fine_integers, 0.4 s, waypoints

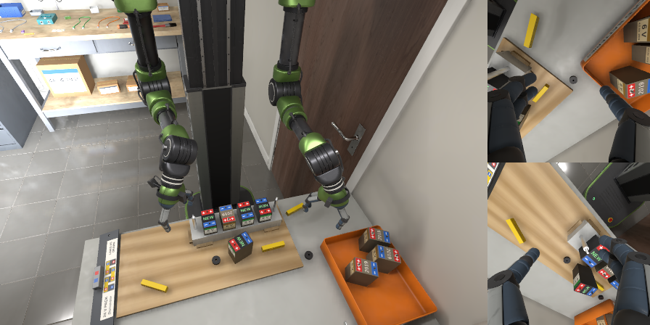R 393 -223 194, 0 1 -100, -76 65 1, 91, tips 0 -54 146, 12 53 147, -12 53 147. L 506 238 182, 0 0 -100, 81 59 1, 96, tips 0 58 146, 12 -56 147, -12 -56 147. Base. Camera 852 -163 901, -65 21 -73, 27 96 4
39307,-22319,19386,-13225,28482,146,9059,0,-5437,14566,1152,5333,14712,-1151,5330,14706,50617,23833,18154,14157,28014,72,9643,0,5751,14568,1151,-5601,14672,-1152,-5605,14671,0,0,0

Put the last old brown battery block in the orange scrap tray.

39605,-28964,19409,-10998,29471,60,9130,0,-5443,14580,1152,5449,14701,-1152,5445,14694,45486,11410,18406,18047,25712,-118,9659,0,5731,14559,1152,-5634,14667,-1152,-5637,14667,19,4,-1
